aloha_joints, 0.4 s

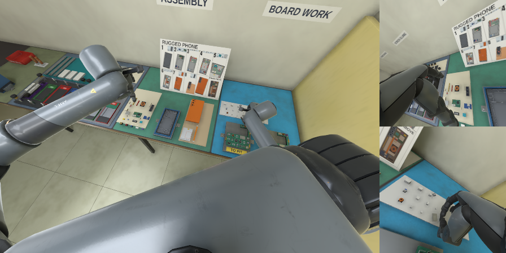R joints -26 25 6 113 1 -62 48, 387 -490 42, 0 0 -100, 72 -69 0, 0, tips 17 35 107, 25 57 109, 6 45 65, -13 41 58. L joints 56 52 -59 118 39 -83 74, 582 78 268, 0 0 -100, -100 0 0, 96, tips 17 13 122, 29 -106 123, 6 -107 125, -18 -107 121. Torso joints 760. Base. Camera 111 -22 676, 45 -16 -88, -34 -94 0
[0.971, 0.903, -1.031, 2.063, 0.674, -1.456, 1.291, 1.00, 0.017, 0.013, 0.122, 0.029, -0.106, 0.123, 0.006, -0.107, 0.125, -0.018, -0.107, 0.121, -0.451, 0.444, 0.107, 1.981, 0.012, -1.085, 0.841, 0.00, 0.017, 0.035, 0.107, 0.025, 0.057, 0.109, 0.006, 0.045, 0.065, -0.013, 0.041, 0.058, 0.760, 0.000, 0.000, 0.000]

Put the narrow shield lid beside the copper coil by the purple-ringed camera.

[0.973, 0.901, -1.031, 2.061, 0.674, -1.457, 1.291, 1.00, 0.017, 0.013, 0.122, 0.029, -0.106, 0.123, 0.006, -0.107, 0.125, -0.018, -0.107, 0.121, -0.604, 0.350, 0.029, 2.121, -0.124, -1.072, 0.880, 0.00, 0.018, 0.039, 0.105, 0.025, 0.053, 0.107, 0.006, 0.045, 0.065, -0.013, 0.042, 0.058, 0.760, 0.000, 0.000, 0.000]
